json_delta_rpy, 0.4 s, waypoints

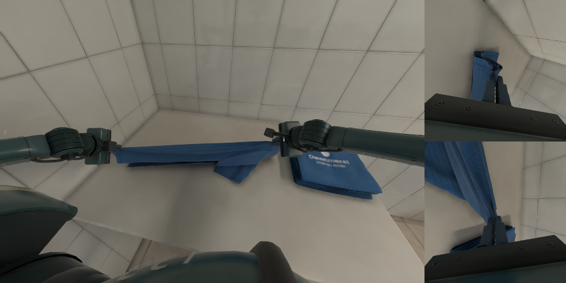R 611 -71 963, 66 26 -71, 66 25 71, 4. L 402 498 952, 66 23 -72, 68 24 70, 4. Base. Head 18 40. Camera 110 26 1341, 73 24 -64, 31 -95 0

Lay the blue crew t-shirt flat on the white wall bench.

{"right": {"position": {"x": -73.5, "y": -27.5, "z": -96.5}, "rotation": {"roll": -4.7, "pitch": 11.7, "yaw": -0.8}, "grip": 0.02}, "left": {"position": {"x": -71.8, "y": -26.1, "z": -91.1}, "rotation": {"roll": -4.0, "pitch": 11.6, "yaw": -0.2}, "grip": 0.02}, "head": {"pan": -0.1, "tilt": 0.0}}
